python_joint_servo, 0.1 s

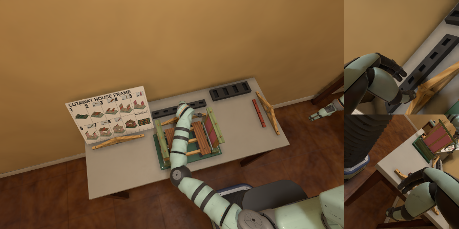R joints 31 72 -24 73 145 -104 -60, 439 -443 121, 0 0 -100, 1 100 0, 41, tips 13 12 105, 17 66 105, 4 66 105. L joints 61 49 -43 69 74 -70 43, 665 285 151, -1 -1 -100, -100 8 1, 31, tips 13 -17 104, 17 -61 106, 3 -61 105. Torso joints 253. Base. Camera 198 452 1175, 41 -9 -91, -25 -97 -2
right.servo_j([0.543, 1.251, -0.419, 1.269, 2.532, -1.822, -1.042])
right.gripper.move(0.041)
right.move_thumb(0.013, 0.012, 0.105)
right.move_index(0.017, 0.066, 0.105)
right.move_middle(0.004, 0.066, 0.105)
left.servo_j([1.065, 0.850, -0.758, 1.200, 1.283, -1.215, 0.758])
left.gripper.move(0.031)
left.move_thumb(0.013, -0.017, 0.104)
left.move_index(0.017, -0.061, 0.106)
left.move_middle(0.003, -0.061, 0.105)
torso.move(0.253)
base.move(0.000, 0.000, 0.000)

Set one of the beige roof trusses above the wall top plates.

right.servo_j([0.541, 1.252, -0.418, 1.272, 2.533, -1.821, -1.042])
right.move_middle(0.004, 0.065, 0.105)
left.servo_j([1.057, 0.799, -0.776, 1.129, 1.192, -1.161, 0.800])
